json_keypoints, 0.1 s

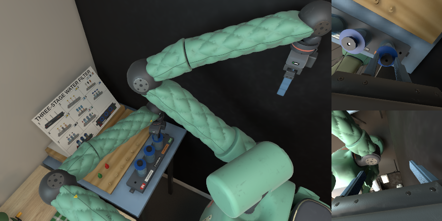R 103 -365 1522, 0 0 -100, 0 -100 0, 110. L 549 -256 1016, 0 0 -100, 28 -96 0, 39. Base. Camera 133 316 2059, 34 -54 -77, -86 -51 -2
{"right": {"points": [103.1, -365.4, 1642.5, 102.8, -300.2, 1522.6, 102.9, -430.2, 1522.4]}, "left": {"points": [549.4, -256.2, 1135.9, 557.6, -283.9, 1015.8, 541.3, -227.6, 1016.0]}, "base": [0.0, 0.0, 0.000]}

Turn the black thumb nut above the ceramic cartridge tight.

{"right": {"points": [102.7, -365.4, 1642.4, 102.5, -300.3, 1522.4, 102.6, -430.3, 1522.3]}, "left": {"points": [549.1, -255.6, 1135.6, 569.5, -276.4, 1015.6, 528.7, -234.3, 1015.7]}, "base": [0.0, -0.1, 0.000]}
